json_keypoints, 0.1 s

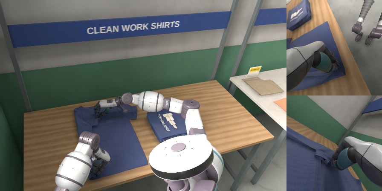R 880 -389 47, 41 28 -87, 70 51 49, 0, tips 20 47 153, 29 62 155, 6 61 153. L 602 -16 47, 20 33 -92, 46 80 38, 0, tips 22 -50 154, 33 -65 156, 6 -63 154. Base. Camera 49 607 1262, 34 -70 -62, -87 -49 8
{"right": {"points": [830.8, -422.3, 151.2, 872.6, -393.8, 42.0, 886.7, -383.6, 51.8], "thumb": [20.2, 47.1, 153.4], "index": [28.8, 62.0, 154.7], "middle": [6.3, 61.4, 153.3]}, "left": {"points": [578.0, -55.5, 157.8, 606.2, -7.9, 50.8, 596.9, -23.9, 43.1], "thumb": [21.8, -50.1, 154.0], "index": [33.2, -65.1, 155.7], "middle": [6.1, -63.3, 153.9]}, "base": [0.0, 0.0, 0.000]}

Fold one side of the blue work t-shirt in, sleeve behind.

{"right": {"points": [830.6, -422.6, 148.9, 872.0, -394.0, 39.4, 886.2, -383.9, 49.3], "thumb": [25.6, 79.2, 139.9], "index": [28.7, 40.6, 144.9], "middle": [6.6, 54.3, 149.2]}, "left": {"points": [578.2, -53.9, 157.3, 605.3, -8.3, 49.2, 595.8, -24.8, 41.8], "thumb": [25.7, -83.5, 139.5], "index": [28.5, -42.0, 145.5], "middle": [6.6, -54.5, 149.7]}}
